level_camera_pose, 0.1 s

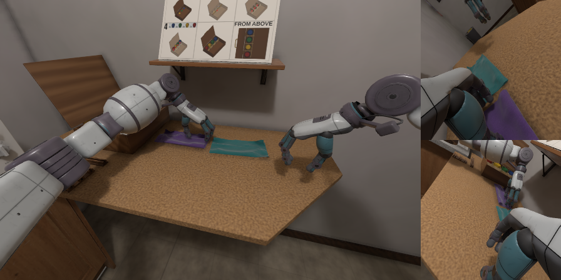R 269 321 394, 0 100 0, -80 0 60, 40, tips 21 28 153, 30 88 155, 6 88 154. L -59 391 676, 6 98 17, -96 1 30, 69, tips 21 -13 153, 30 -102 155, 6 -103 154. Base. Head 10 32. Camera 1328, 0 52 85, 100 0 0
R567580348500600500420500560040t500500500i500500500m500500500 L485598419506598517404501530069t500500500i500500500m500500500 B500500500 E500500

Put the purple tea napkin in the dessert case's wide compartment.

L485598419503600507404501529069 E499500
